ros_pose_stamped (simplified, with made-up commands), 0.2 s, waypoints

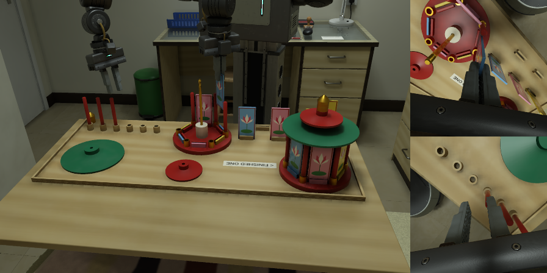R 582 -275 157, 6 19 -98, 94 -35 -1, 24. L 503 60 211, 0 0 -100, -72 69 0, 3. Base. Camera 1472 455 595, -79 -37 -49, -40 91 -4
right_pose: {position: {x: 0.5824, y: -0.2749, z: 0.1570}, orientation: {x: -0.816, y: -0.569, z: -0.081, w: 0.061}}
right_gripper: {position: 0.0236}
left_pose: {position: {x: 0.5026, y: 0.0596, z: 0.2105}, orientation: {x: 0.392, y: -0.920, z: 0.002, w: 0.001}}
left_gripper: {position: 0.0030}
base: {forward: 0.0000, left: 0.0000, turn_left: 0.000}

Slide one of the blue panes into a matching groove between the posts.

right_pose: {position: {x: 0.5921, y: -0.2878, z: 0.1450}, orientation: {x: -0.816, y: -0.569, z: -0.082, w: 0.058}}
left_pose: {position: {x: 0.5016, y: 0.0592, z: 0.1603}, orientation: {x: 0.394, y: -0.919, z: 0.001, w: 0.000}}
left_gripper: {position: 0.0000}
